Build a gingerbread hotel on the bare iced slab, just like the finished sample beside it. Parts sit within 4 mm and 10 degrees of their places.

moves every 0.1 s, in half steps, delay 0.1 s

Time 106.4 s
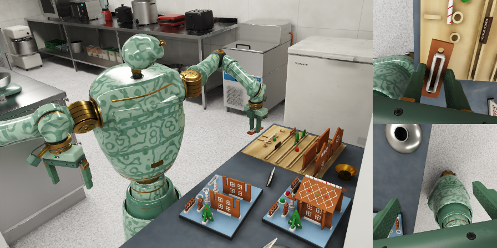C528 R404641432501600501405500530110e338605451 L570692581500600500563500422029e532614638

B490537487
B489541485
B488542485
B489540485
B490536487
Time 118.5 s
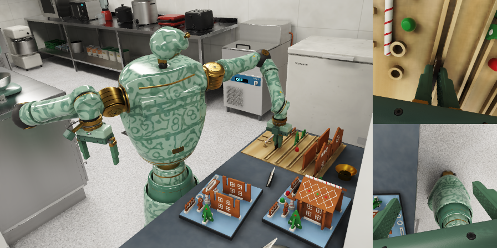C528 R418641461500600500407500538110e354605486 L598713575501600501574500433009e586616633

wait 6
L498500501
hold
hold
hold
L498486501
L499468498
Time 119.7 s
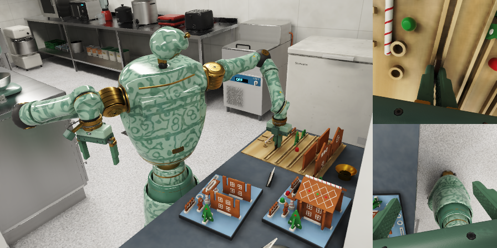C528 R418641461500600500407500538110e354605486 L598713575501600501574500433005e586616633

L495448483
L489440464500498500500
L477448438
L468464416500498500500
L461472407500498500500
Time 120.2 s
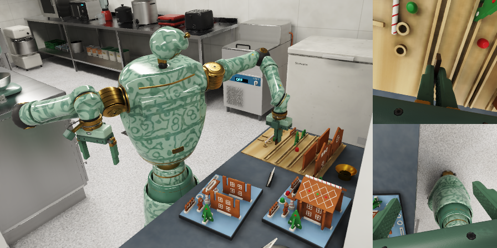C528 R418641461500600500407500538110e354605486 L595701567501600500575500434005e587616632

L453474408498498501500
L447474412498496501500
L446474414500496500500
L443474417500496500500e525524411
L439474418e520512404
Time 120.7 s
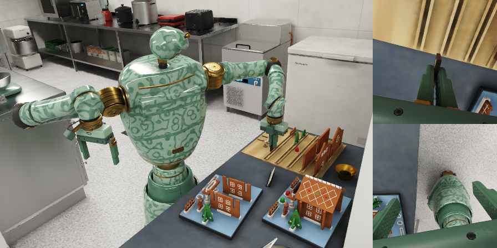C528 R418641461500600500407500538110e354605486 L582694543501600500577500436005e596624612

L434478422500496500500e513514400
L432482423500496500500e506514398
L426484424498496501500
L426484429498496501500
L422482432498496501500
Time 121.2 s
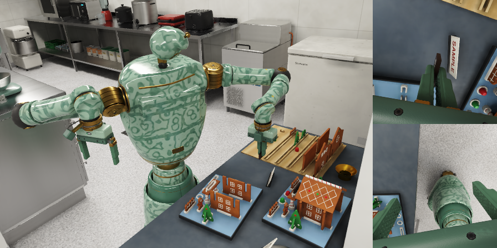C528 R419641461500600500407500538110e354605486 L566689523501600500579499439005e598628584

L421482434498496501500
L418482438499496503500
L416484440499496503500
L414484445500496500500
L410484446500496500500
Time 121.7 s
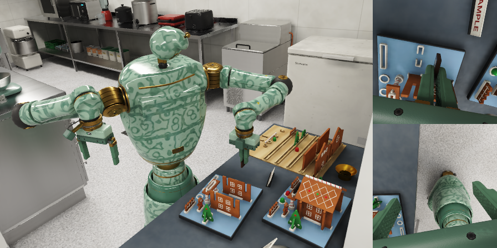C528 R419641461500600500407500538110e354605486 L542684503500600500582500442005e591627556

L405488452
L405496456498498501500
L409510463
L418526471499498503500
L442538482499498503500
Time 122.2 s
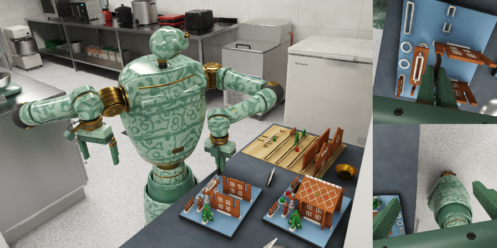C528 R418641461500600500407500538110e354605486 L517682490501600500583499444005e575624533

L473540494
L492528500
hold
hold
L500500500
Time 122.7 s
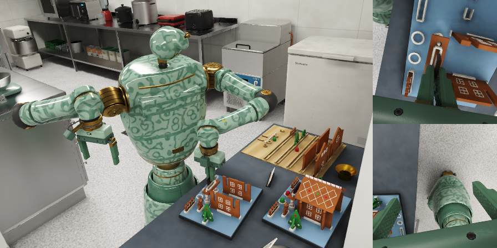C528 R418641461500600500407500538110e354605486 L509690488500600500584500445005e569629529

hold
L500504500
L501506502
L499508503
L499508503
L498510501
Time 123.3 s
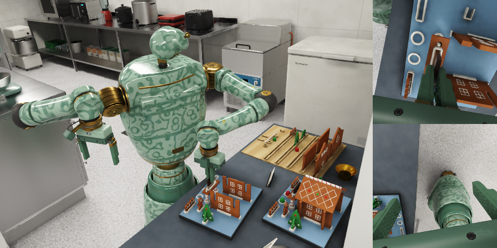C528 R418641461500600500407500538110e354605486 L509691488500600500584500445005e569630529

L500510500
L500508500
L501508502
L501508502e501514502
L500508500
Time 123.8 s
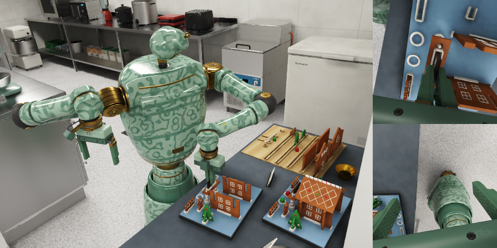C528 R418641461500600500407500538110e354605486 L509694488500600500584500445005e568632529

hold
hold
hold
L501500502500500500511
hold
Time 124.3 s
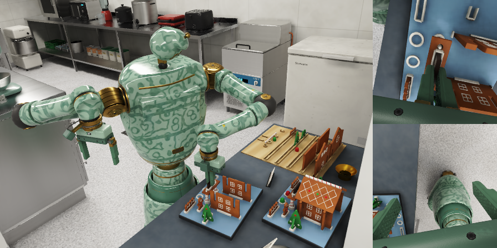C528 R418641461500600500407500538110e354605486 L509695488500600500584500445006e568634529

hold
hold
L500486500
L500462500
L515442508
L543434522502500499500
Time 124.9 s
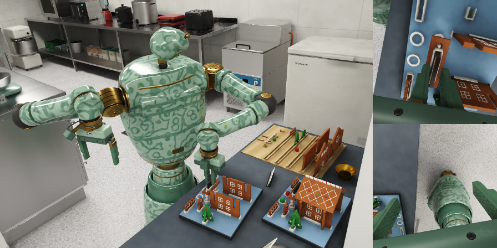C528 R418641461500600500407500538110e354605486 L509692488500600500584500445016e569631529

L571446534503502497500
L590470541503502497500
L600486546505502496500
L603490550507502496500e560498580
L601492550507504496504
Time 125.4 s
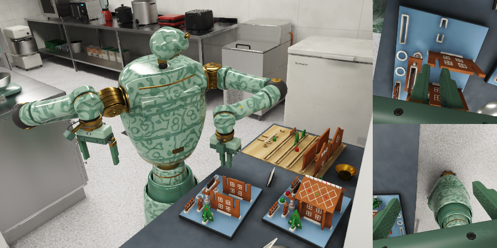C528 R418641461501600500407500538110e354605486 L528680497502600502583499444016e583622542

L603492550507504496500
L603490548506502494505
L601490550506502494500
L604492551506504494500
L604492551506504494500
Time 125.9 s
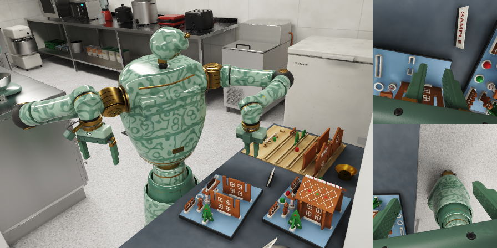C528 R418641461501600500407500538110e354605486 L556678510506600507581499442025e595621565

L603490550508504493500
L603490550508504493500
L603492550506502494500
L603492550506502494500
L603490550508504493500
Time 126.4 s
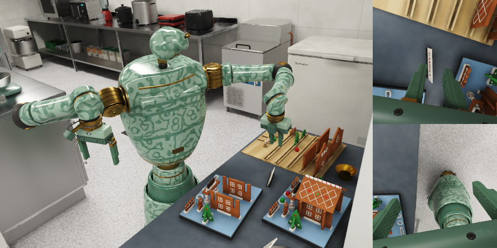C528 R418641461501600500407500538110e354605486 L583676523511599512579499439025e599620586

L603490548508504493500
L603490548506504494500
L603490550506504494500
L603492550506504494500
L605492547506502494500
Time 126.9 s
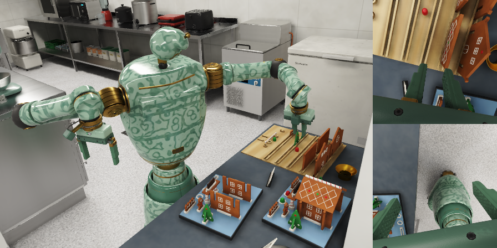C528 R419641461501600500407500538110e354605486 L611673536516597518577499436025e599620599

L605490547506502494500
L603490548506504494500
L603490548505504494500
L604490545505502494500
L602498544505502494500
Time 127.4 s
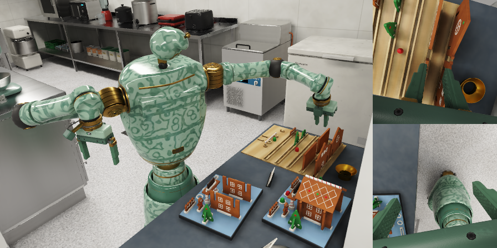C528 R418641461501600500407500538110e354605486 L639671549520595523575500434025e598620603

L597512541505502494500
L578528534503502495500
L546542519
L521536508
L506518500
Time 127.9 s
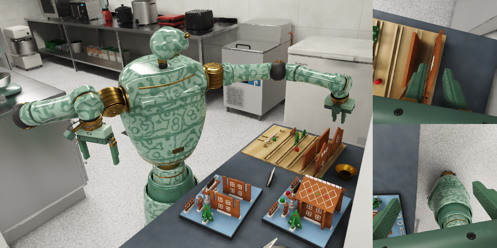C528 R419641461500600500407500538110e354605486 L661676559522594525575500433025e599623598

hold
L500500500
hold
L500506500
L497520499
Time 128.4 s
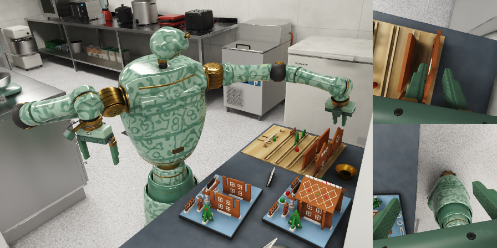C528 R419641461500600500407500538110e354605486 L662678559523594525574500433025e599624597

L496532499
L498536501
L500532500
L501526502
L500516500
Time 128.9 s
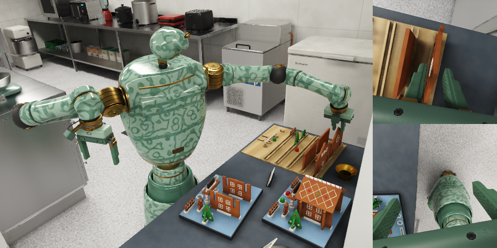C528 R419641461500600500407500538110e354605486 L661686559523594525574500433025e599626597

L498506501
hold
hold
L500498500499500498497
hold
